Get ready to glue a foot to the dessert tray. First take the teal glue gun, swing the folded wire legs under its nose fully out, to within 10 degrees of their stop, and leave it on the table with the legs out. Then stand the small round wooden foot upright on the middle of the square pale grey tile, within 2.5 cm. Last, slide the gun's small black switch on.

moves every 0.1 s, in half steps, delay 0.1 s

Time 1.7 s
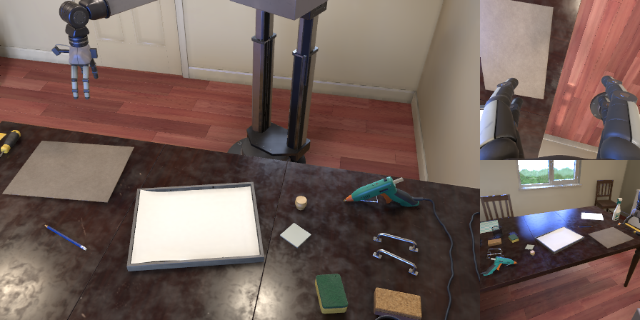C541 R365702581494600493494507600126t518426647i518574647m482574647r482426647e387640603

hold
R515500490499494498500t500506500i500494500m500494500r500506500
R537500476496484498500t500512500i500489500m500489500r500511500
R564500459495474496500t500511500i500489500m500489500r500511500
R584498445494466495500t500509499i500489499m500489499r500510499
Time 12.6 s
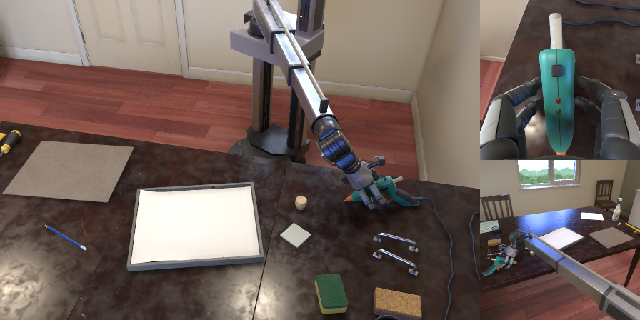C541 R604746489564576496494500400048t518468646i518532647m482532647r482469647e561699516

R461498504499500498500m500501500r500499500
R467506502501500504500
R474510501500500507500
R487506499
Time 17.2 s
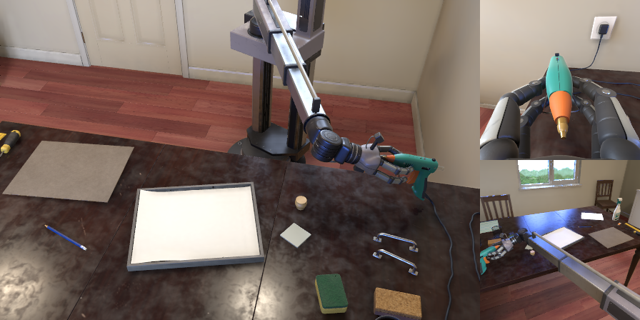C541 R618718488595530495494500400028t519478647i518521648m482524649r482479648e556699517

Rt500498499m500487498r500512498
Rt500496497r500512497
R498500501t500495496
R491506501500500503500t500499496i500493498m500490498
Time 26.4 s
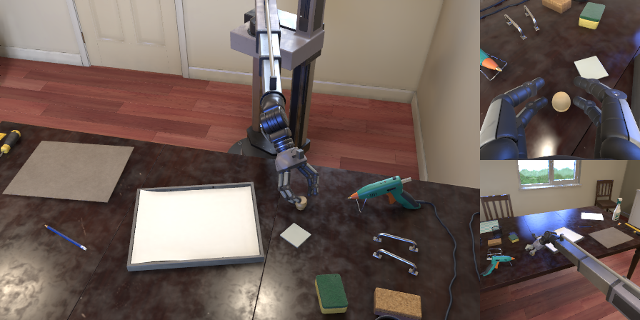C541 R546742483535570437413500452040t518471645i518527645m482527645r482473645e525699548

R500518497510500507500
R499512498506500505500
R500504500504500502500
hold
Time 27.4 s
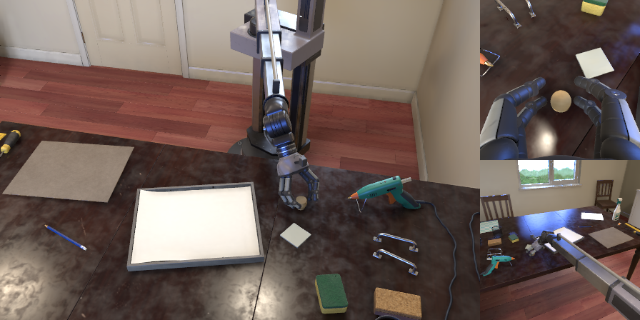C541 R546745483532575442413500451041t518472647i518529647m482529647r482471647e527699543

Rt500503500i500497500m500499500r500501500
Rt500508498i500490498m500489497r500511497
Rt500516494i500477492m500476491r500524491
Rt500520491i500471487m500468486r500532486
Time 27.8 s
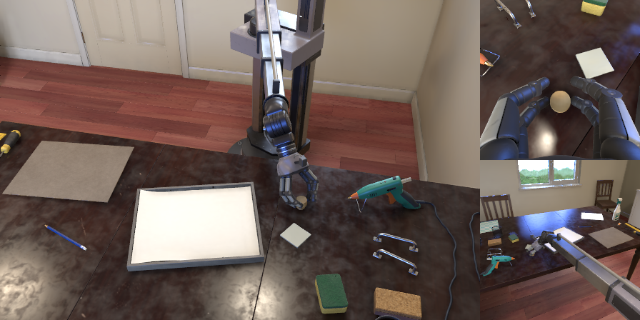C541 R546745483532575442413500451029t518478646i518522646m482524646r482476646e527699543

Rt500512496i500483493m500473490r500527490
Rt500488505i500516507m500499501r500501501
Rt500486506i500519508
Rm500499501
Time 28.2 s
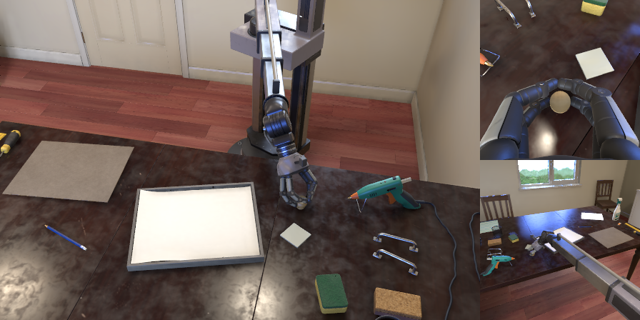C541 R546745483532575442413500451000t518490642i518505640m482523646r482477646e527699543

Rm500497500r500503500
R500494497496500498500
R499484498491500494500m500496500r500504500
R494470492483500490500
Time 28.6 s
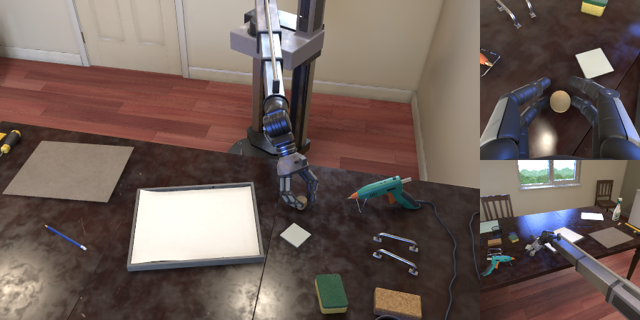C541 R546745483532575442413500451028t518478647i518522646m482524647r482476647e527699544

R490456480475500489500m500495499r500505499
R487454458473502487500
R483464436481502491500m500494499r500505499
R481482418491502494500m500494498r500506498
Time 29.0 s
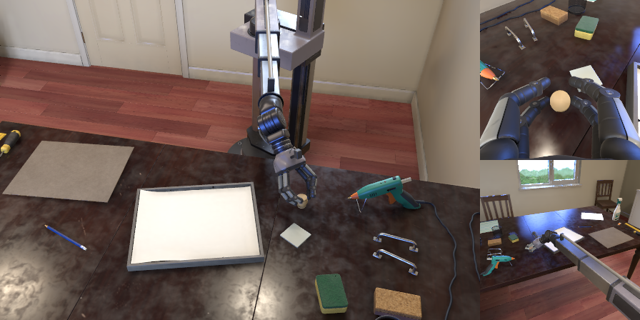C541 R545737478538561431412500452028t518478647i518522646m482524648r482476648e522699545

R479498409499502498500
R482510420504504502500m500494498
R487518441508502504500r500507498
R492516461508502504500m500493498
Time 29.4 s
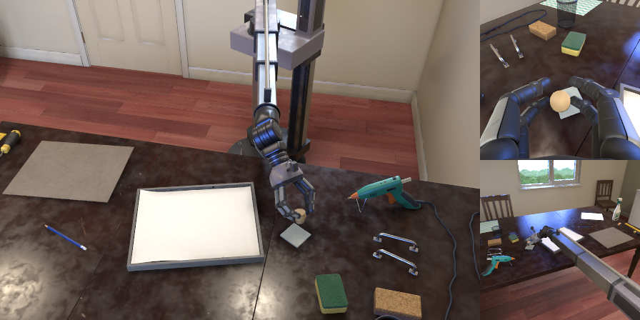C541 R541736460537560429411500454028t518478647i518522646m482524647r482476647e519699529

hold
R500502497501500502500r500508498
Rm500492498
R500500500
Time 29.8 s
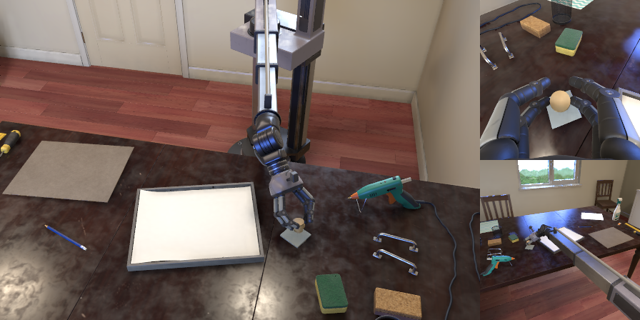C541 R540738455536563431411500454028t518478647i518522646m482524647r482476647e519699522

R498504501503500500500r500509497
R496514498508500504500m500492497
R495520496512500506500m500491497
R498518497512500506500r500509497
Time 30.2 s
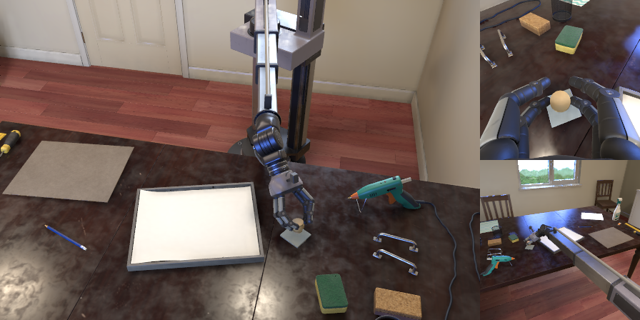C541 R540739455535565433411500454028t518478647i518522646m482524647r482477647e519699521

R499514498511500505500
R500514497508500504500m500490497r500510497
R502512499507500503500
hold
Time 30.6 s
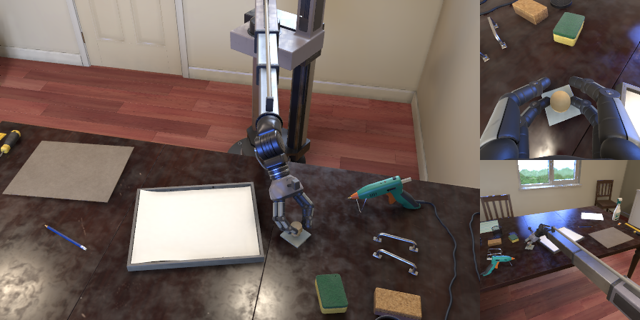C541 R539743454532571438411500454028t518478647i518522646m482524647r482477647e520699518

hold
Rm500489497r500511497
hold
Rt500494500i500506500m500496498r500504498
Rt500489500i500511500m500502498r500498498
Rm500504498r500496498
